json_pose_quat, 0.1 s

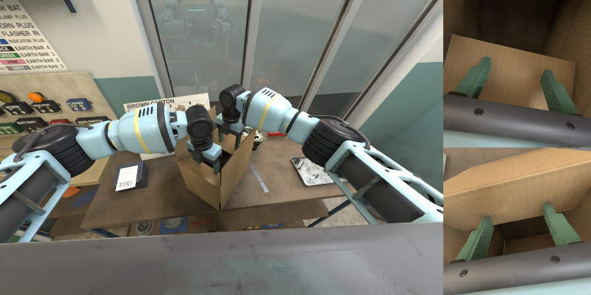R 552 -55 193, -5 3 -100, -61 -80 0, 70. L 432 34 195, 1 -5 -100, -59 -80 3, 70. Base. Head -3 47. Camera 105 -4 652, 67 -3 -74, -5 -100 0
{"right": {"position": [0.552, -0.055, 0.193], "rotation": [0.008, -0.947, 0.319, 0.028], "gripper": 0.070}, "left": {"position": [0.432, 0.034, 0.195], "rotation": [0.022, 0.950, -0.313, 0.013], "gripper": 0.070}, "base": [0.000, 0.000, 0.000], "head": [-0.046, 0.829]}

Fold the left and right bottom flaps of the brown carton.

{"right": {"position": [0.544, -0.048, 0.224], "rotation": [0.017, -0.946, 0.319, 0.058]}, "left": {"position": [0.440, 0.028, 0.226], "rotation": [0.032, 0.950, -0.309, 0.043]}, "head": [-0.046, 0.827]}
